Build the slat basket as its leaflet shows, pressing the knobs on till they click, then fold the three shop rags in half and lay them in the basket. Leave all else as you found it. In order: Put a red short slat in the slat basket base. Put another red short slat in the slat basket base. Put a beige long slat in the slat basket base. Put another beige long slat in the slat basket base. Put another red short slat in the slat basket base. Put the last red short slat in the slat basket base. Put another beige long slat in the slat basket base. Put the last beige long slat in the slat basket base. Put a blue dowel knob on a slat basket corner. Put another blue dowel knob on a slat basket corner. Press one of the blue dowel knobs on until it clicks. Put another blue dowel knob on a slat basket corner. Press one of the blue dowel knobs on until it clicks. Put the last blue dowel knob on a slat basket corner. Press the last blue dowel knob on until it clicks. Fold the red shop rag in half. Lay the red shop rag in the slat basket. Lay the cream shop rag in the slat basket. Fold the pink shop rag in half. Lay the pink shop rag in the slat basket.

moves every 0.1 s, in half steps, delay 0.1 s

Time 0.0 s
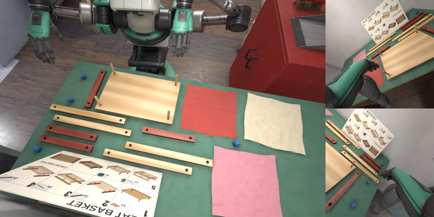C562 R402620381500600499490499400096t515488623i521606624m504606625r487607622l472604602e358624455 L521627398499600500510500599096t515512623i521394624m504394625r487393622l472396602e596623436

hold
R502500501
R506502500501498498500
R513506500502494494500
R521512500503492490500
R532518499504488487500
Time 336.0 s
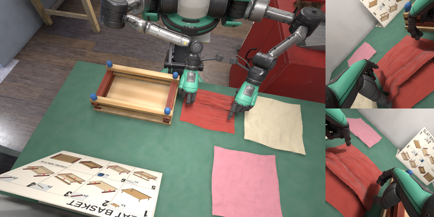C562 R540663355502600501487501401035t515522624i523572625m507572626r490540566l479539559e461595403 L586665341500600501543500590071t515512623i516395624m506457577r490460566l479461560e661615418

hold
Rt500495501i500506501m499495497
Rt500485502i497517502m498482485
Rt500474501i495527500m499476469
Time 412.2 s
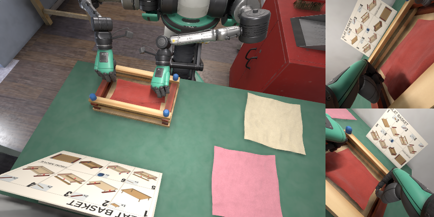C562 R453650368501600501497501400000t514540623i518551625m507544568r490541561l478540555e415617467 L505662355523596481538509592000t522456580i518451625m506456574r490460566l478462560e588598386

L512518495501502496500
L507518498
L504516499
L502512501
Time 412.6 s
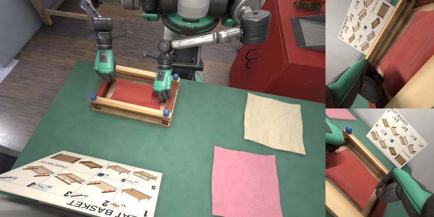C562 R453650368501600501497501400000t514540623i518551625m507544568r490541561l478540555e415617467 L508666354524595482539508592000t521456580i518451625m506456574r490460566l478462560e589599386

L500510500
L499506498498500499500
L499502496498500501500
L498500493496500501500
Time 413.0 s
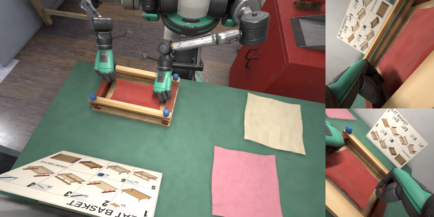C562 R453650368501600501497501400000t514540623i518551625m507544568r490541561l478540555e415617467 L508668353524595481539508592000t521456580i518452625m506456574r490460566l478462560e588600386

L499502489496500501500i499500500
L498502487494500500500
L498500487493500502500
L498500487493500502500
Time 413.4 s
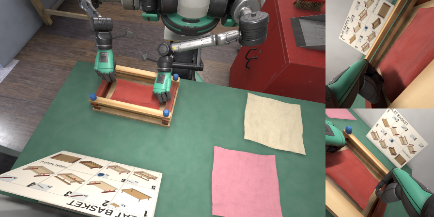C562 R453650368501600501497501400000t514540623i518551625m507544568r490541561l478540555e415617467 L507668351524595478539512591000t521456580i517453624m506456574r490460566l478462560e588600386

Rt501503499 L498502487493500502500i499499500
L499502489
L498500493498500501500i499498501
hold
